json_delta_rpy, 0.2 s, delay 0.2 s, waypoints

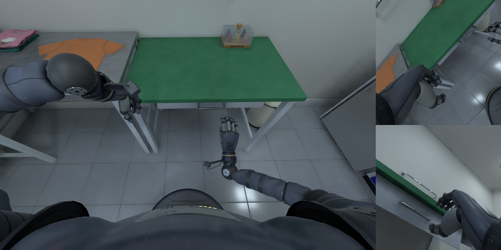R 495 -171 685, 98 1 -19, 19 1 98, 51, tips 15 14 124, 21 80 125, 4 80 125, -12 81 122, -28 82 110. L 405 183 885, -17 3 -98, -96 20 17, 27, tips 15 -26 124, 21 -68 125, 4 -68 125, -12 -68 122, -27 -70 109. Base. Head 0 57. Camera 120 0 1264, 54 0 -84, 0 -100 0

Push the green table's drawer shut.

{"right": {"position": {"x": -21.9, "y": -14.0, "z": 3.4}, "rotation": {"roll": -0.1, "pitch": -0.5, "yaw": -0.2}, "grip": 0.54, "thumb": {"thumb_x": 0.2, "thumb_y": 0.0, "thumb_z": 0.0}, "index": {"index_x": 0.0, "index_y": 0.2, "index_z": 0.0}, "middle": {"middle_x": 0.0, "middle_y": -0.3, "middle_z": 0.2}, "ring": {"ring_x": 0.0, "ring_y": -0.2, "ring_z": 0.0}, "little": {"little_x": -0.1, "little_y": -0.3, "little_z": 0.0}}, "left": {"position": {"x": 0.0, "y": -1.0, "z": 0.1}, "rotation": {"roll": 0.2, "pitch": -0.4, "yaw": 0.0}, "grip": 0.29, "thumb": {"thumb_x": -0.5, "thumb_y": 0.4, "thumb_z": 0.6}, "index": {"index_x": 0.0, "index_y": -0.2, "index_z": 0.0}, "middle": {"middle_x": 0.2, "middle_y": -0.3, "middle_z": 0.4}, "ring": {"ring_x": 0.0, "ring_y": 0.6, "ring_z": 0.0}, "little": {"little_x": 0.1, "little_y": -0.1, "little_z": 0.0}}}
